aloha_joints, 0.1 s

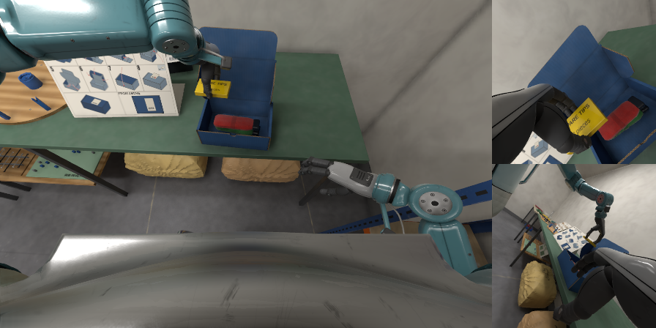R joints -25 23 15 137 78 -64 -52, 302 -183 914, 24 40 -88, 52 72 47, 71, tips 15 3 124, 21 89 125, 4 89 125. L joints 99 31 -96 105 56 -74 70, 538 93 1027, 1 5 -100, -99 16 0, 49, tips 15 -14 124, 21 -78 125, 4 -78 125. Torso joints 332. Base. Head 0 63. Camera 123 0 1367, 45 0 -89, 0 -100 0
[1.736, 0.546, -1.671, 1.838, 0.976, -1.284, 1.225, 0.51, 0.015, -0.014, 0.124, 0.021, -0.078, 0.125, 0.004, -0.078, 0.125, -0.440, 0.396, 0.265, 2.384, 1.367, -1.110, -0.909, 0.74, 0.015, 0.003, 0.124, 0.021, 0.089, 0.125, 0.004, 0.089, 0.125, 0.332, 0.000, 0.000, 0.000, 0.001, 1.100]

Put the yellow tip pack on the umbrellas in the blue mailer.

[1.658, 0.460, -1.716, 1.777, 0.878, -1.260, 1.308, 0.36, 0.016, -0.032, 0.122, 0.020, -0.068, 0.124, 0.004, -0.070, 0.124, -0.440, 0.395, 0.266, 2.384, 1.368, -1.110, -0.909, 0.74, 0.015, 0.003, 0.124, 0.021, 0.089, 0.125, 0.004, 0.089, 0.125, 0.332, 0.000, 0.000, 0.000, 0.000, 1.099]
